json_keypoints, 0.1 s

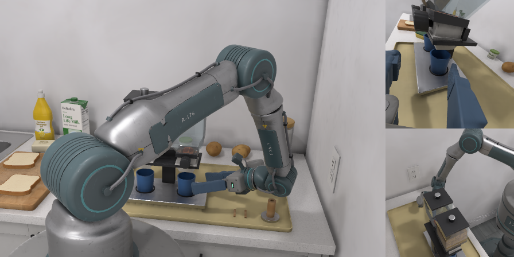R 440 -391 81, 76 57 -31, 58 -81 -6, 90. Camera -601 24 670, 89 -30 -35, -31 -95 3
{"arm": {"points": [348.3, -459.3, 117.9, 407.7, -346.2, 84.5, 471.9, -435.4, 78.1]}}

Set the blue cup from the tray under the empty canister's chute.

{"done": true}
